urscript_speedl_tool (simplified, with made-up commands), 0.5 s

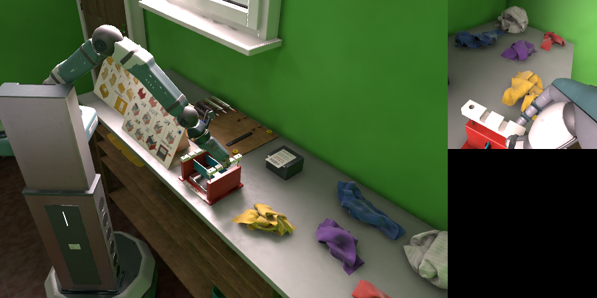R 19 869 1088, 22 91 35, 65 14 -75, 5, tips 15 33 124, 15 63 125, 7 44 69. Base. Camera 1890, 1 59 80, 100 -2 0

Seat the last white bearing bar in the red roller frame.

speedl(in_tool([-0.006, 0.003, 0.013, -0.03, 0.01, -0.01]), a=5)
rq_move(255)
set_thumb([0.000, 0.000, 0.000])
set_index([0.000, 0.000, 0.000])
set_middle([0.000, 0.000, 0.000])
set_base([0.000, 0.000, 0.000])
